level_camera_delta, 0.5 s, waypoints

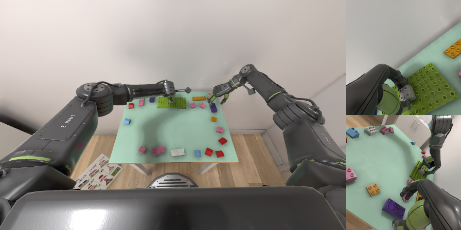R 267 538 467, 0 100 0, -100 0 -7, 54, tips 15 12 124, 24 81 125, 6 81 125, -10 40 66, -22 39 60. L -7 573 523, 1 100 2, 0 2 -100, 26, tips 14 -23 124, 24 -63 125, 6 -64 124, -10 -43 56, -22 -41 51. Base. Head -1 55. Camera 1348, 0 82 57, 100 0 0

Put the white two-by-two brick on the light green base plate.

R500501502500500500499t500499500i500500500m500499500r500500501l500500501 L500501500500500500485t502474492i498512496m500510497r500501500l501501501 B500500500 E499499
